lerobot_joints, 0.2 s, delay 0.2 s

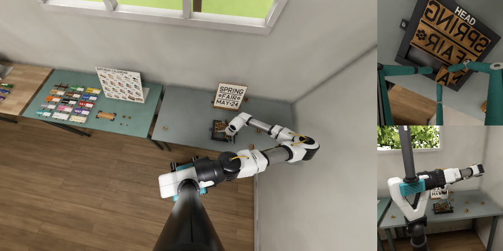R joints 68 95 -101 120 -107 62 -36, 264 -418 33, -1 -1 -100, -40 -92 2, 43, tips 0 -26 171, 25 13 173, -26 13 173. Torso joints 464. Base. Camera 30 -25 1124, 36 -8 -93, -24 -97 -1
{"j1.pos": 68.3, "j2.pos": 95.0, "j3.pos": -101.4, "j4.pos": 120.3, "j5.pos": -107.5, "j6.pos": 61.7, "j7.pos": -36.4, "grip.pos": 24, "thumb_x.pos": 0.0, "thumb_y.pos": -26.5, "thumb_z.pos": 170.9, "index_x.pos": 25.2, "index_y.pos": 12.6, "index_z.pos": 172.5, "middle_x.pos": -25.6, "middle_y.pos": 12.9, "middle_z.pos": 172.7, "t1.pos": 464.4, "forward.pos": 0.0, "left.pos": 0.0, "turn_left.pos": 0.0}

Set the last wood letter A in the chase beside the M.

{"j1.pos": 67.7, "j2.pos": 94.0, "j3.pos": -101.8, "j4.pos": 119.5, "j5.pos": -108.0, "j6.pos": 60.7, "j7.pos": -35.4, "grip.pos": 16, "thumb_x.pos": 0.0, "thumb_y.pos": -26.7, "thumb_z.pos": 171.0, "index_x.pos": 20.5, "index_y.pos": 11.6, "index_z.pos": 171.1, "middle_x.pos": -21.9, "middle_y.pos": 12.5, "middle_z.pos": 171.9, "t1.pos": 464.3, "forward.pos": 0.1, "left.pos": 0.0, "turn_left.pos": 0.0}
